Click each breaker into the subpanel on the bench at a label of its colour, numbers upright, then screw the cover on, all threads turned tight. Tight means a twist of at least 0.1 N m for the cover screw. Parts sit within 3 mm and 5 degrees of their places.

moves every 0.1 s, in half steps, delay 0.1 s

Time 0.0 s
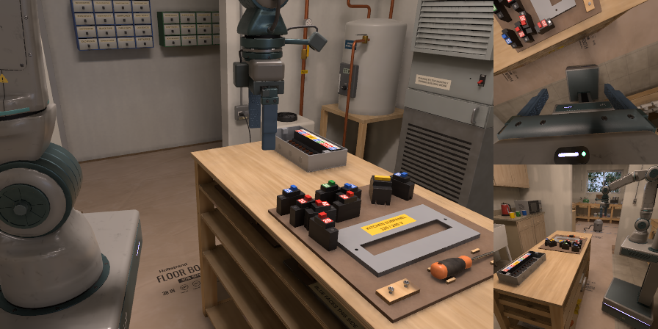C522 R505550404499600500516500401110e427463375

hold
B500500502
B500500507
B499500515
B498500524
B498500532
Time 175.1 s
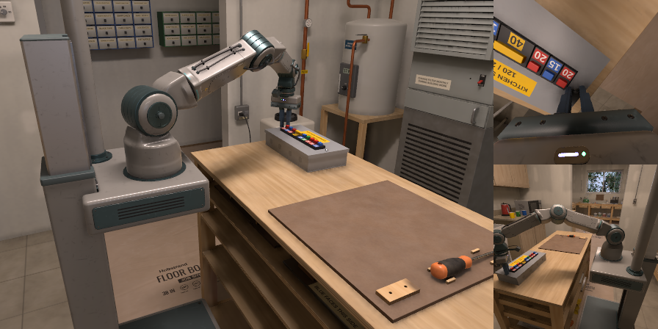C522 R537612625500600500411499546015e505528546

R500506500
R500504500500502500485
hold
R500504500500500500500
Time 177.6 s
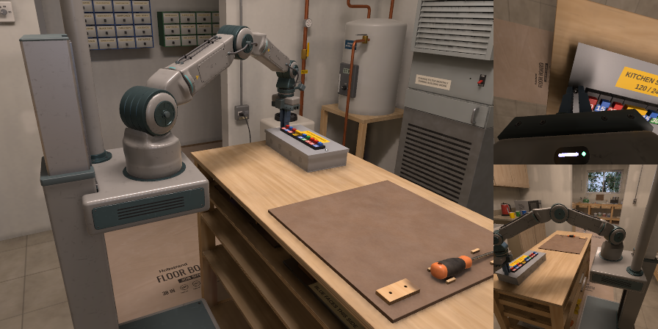C522 R537613625500600500560500420010e490523557

R502508501500626500500
R502508501499626502500
R502508501501626503500
R502508501502626501500
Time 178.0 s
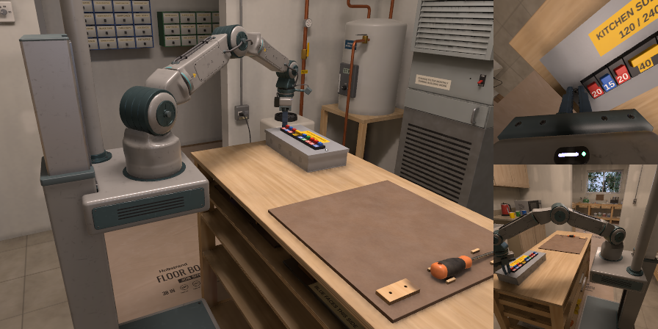C522 R537613625500600500478500402010e486523560

R502508501500626500500
R502508501500626500500
R502510501499626502500
R502510501501626503500
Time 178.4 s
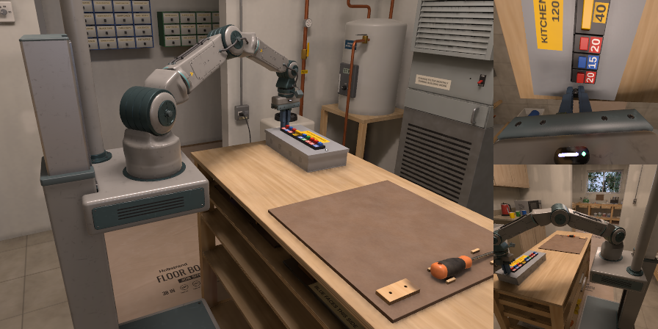C522 R537613625500600500411500454010e482524563

R502510501500626500500
R502510501500626500500
R502510501499618502500
R502510501499578502500
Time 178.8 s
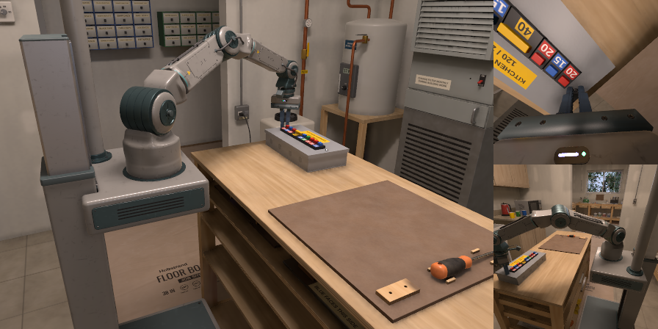C522 R537613625500600500408500539010e478526566

hold
hold
hold
R500510500501502498510
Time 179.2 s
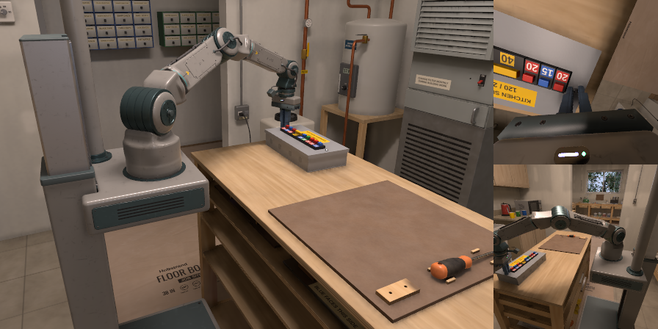C522 R537613625499600500426500567010e477527567

R500508500501502498505
hold
R501508498499498502500
R501504498499488502500
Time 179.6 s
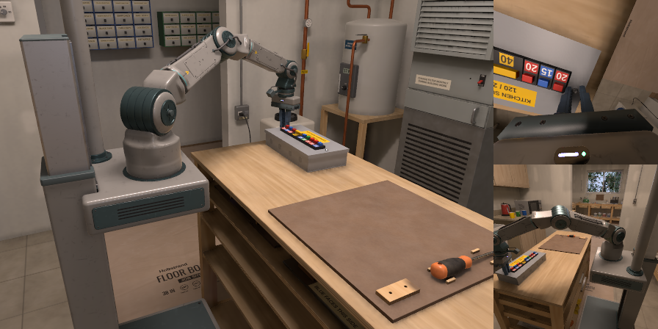C522 R537613625500600500426500568014e477526567

R501500498500472500500
R501498498501442498500
R500498500501412498500
R500498500500396500500
